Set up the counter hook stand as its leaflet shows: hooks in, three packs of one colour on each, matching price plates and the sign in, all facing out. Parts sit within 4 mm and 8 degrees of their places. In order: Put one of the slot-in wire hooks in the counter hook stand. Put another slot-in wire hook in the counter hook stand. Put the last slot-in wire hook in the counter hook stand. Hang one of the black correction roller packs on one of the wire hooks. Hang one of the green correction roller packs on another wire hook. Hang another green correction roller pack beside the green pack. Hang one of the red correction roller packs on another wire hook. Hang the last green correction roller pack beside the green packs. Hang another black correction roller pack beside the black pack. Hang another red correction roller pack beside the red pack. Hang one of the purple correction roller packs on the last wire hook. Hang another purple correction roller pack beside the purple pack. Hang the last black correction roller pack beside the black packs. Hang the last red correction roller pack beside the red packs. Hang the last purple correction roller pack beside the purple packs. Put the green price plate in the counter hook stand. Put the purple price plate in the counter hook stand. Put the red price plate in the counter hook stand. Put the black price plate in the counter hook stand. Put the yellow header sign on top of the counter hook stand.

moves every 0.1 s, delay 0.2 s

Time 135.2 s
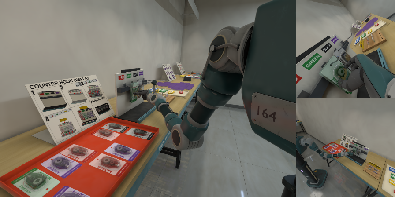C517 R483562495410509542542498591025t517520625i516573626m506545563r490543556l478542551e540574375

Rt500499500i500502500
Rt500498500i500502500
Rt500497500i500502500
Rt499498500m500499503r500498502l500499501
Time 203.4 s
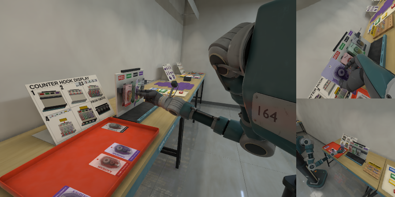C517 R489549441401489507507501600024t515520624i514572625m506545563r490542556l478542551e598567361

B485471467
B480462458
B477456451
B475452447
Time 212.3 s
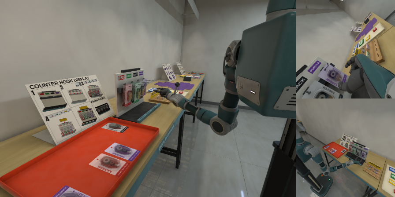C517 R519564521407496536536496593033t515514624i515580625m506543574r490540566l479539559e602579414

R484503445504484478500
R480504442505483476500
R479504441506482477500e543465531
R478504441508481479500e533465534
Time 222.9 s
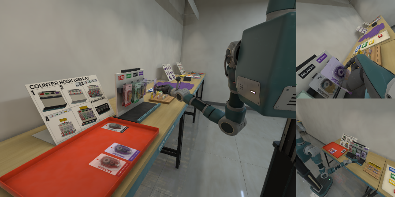C517 R520559520407510535535493594023t517521624i516573625m506545563r490543556l478541551e601579415

R490500512498503502500
R492499504
hold
R501499499
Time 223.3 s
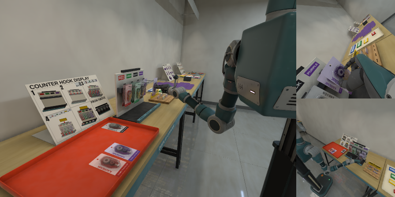C517 R518559528409507541541500591023t517521624i516573625m506545563r490543556l478541551e592579418

hold
hold
hold
hold
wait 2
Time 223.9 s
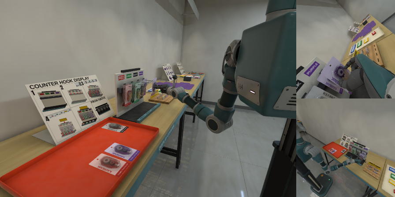C517 R517559528409507541541500591023t517521624i516573625m506545563r490543556l478541551e592579418

R501498498
Rt501519495
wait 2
R498502499501500500500
R495504500502500500500
R493505501
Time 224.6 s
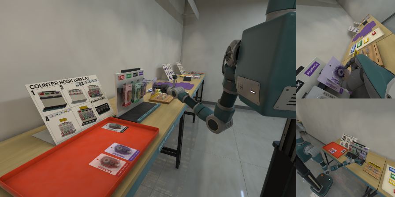C517 R517558528409507541541500591023t516521624i516573625m506545563r490543556l478541551e591579417

R494503501501500500500
R497501500
hold
R501499499
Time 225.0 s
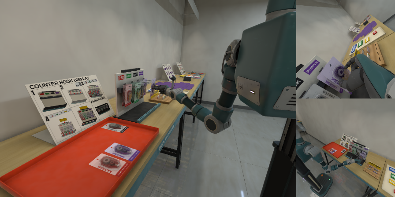C517 R515560529409506541541498591023t516521624i516573625m506545563r490543556l478541551e589579417

hold
R500499500
R496502501
R492504503
R487503506
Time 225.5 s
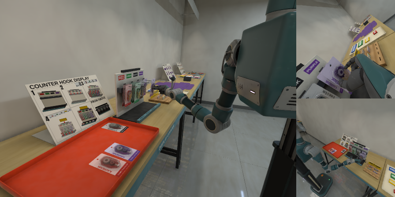C517 R514561529409506541541498591023t516521624i516573625m506545563r490543556l478541551e588579418

R483500508
R480498510
R479498510
R484499507
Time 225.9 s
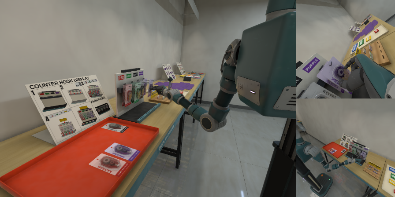C517 R508562532409506541541498591023t516521624i516573625m506545563r490543556l478541551e581577420

R490501503
R497501500
hold
R501500499
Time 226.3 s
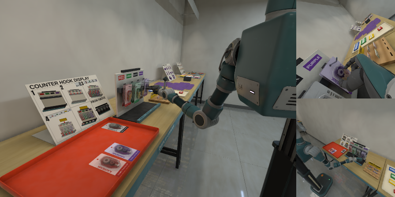C517 R502562535409506541541498591023t516521624i516573625m506545563r490543556l478541551e576576422

Rt500519495
hold
Rt500515497i501485497
Rt500505499i500495499
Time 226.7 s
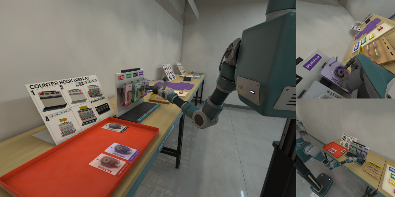C517 R502562535409506541541498591023t517521624i516573625m506545563r490543556l478541551e576576422

Rt500499500i500501500
Rt500499500i500501500
Rt500498500i500502500
Rt500498500i500502500
Rt500497500i500503500
Rt499497500i500502500m500499503r500499502l500499501
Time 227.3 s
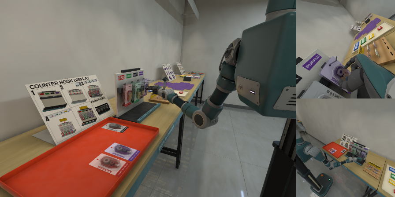C517 R502563535409506541541498591027t517519624i516575625m506545563r490543556l478541551e576576422

Rm500498507r500499504l501497503
Rt499499500m500498507r500497505l501498505
Rt499500500i499500500m500499507r500499506l501499503
Rm500500505l500500502
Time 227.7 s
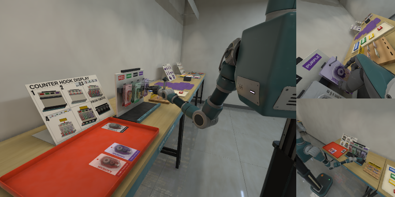C517 R502562535409506541541498591030t516516624i516577625m506544567r490541559l478539553e576576422

Rr500501503l500500502
Rr500500502
Rr500500502l501500502
R502499498m500500501
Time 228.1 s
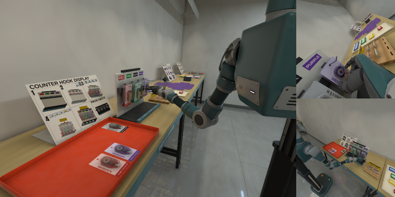C517 R502562535409506541541498591030t515516624i515577625m506543573r490541564l478539557e576576422

R511499494l500500502
R521500488t500498500i500502500
R533501481l500500501
R538501476499500498500i500502500e542507484
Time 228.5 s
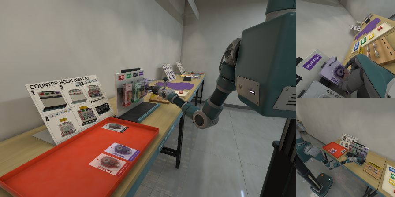C517 R504563534409506541541498591030t515516624i515577625m506543574r490541566l479539559e580577420

R532502471497499495500
R519502466495498491500
R500502460492497486500
R486502454489497481500e509502490
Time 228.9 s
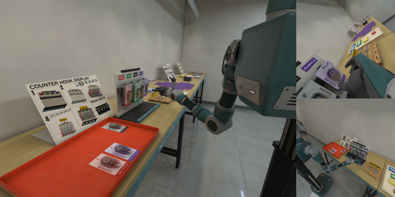C517 R518564524409512540541499591032t515514624i515579625m506543574r490541566l479539559e595580413

R475501450487497478500e505500501
R470502447486498477500e496499508
R467502446487500478500e487498515
R464503445487502480500e471499511
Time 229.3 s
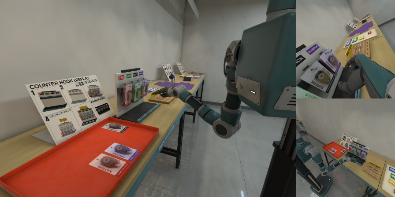C517 R513566505415541533537502593032t515514624i515580625m506543574r490541566l479539559e597580411

R461502445487503481500e459498510
R459502445488504482500e452494511
R458502447489505482500e445492507
R457504449489505482500e438490498
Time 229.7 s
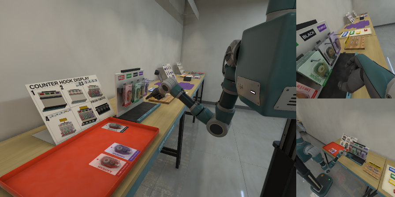C517 R500568482432568527542506591032t515514624i515580625m506543574r490541566l479539559e582579414

R454505450489503482500e435486492
R452506452490501480500e437481491
R451509456490498479500
R450511460490495478500
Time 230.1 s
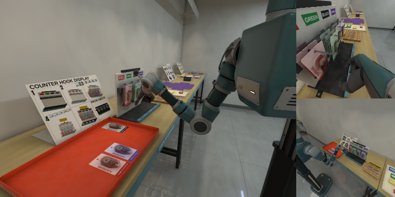C517 R484572461454586520549506587032t515514624i515580625m506543574r490541566l479539559e558574411

R450513464491493478500
R453513469492492479500
R462515476493492483500
R472516483495494488500
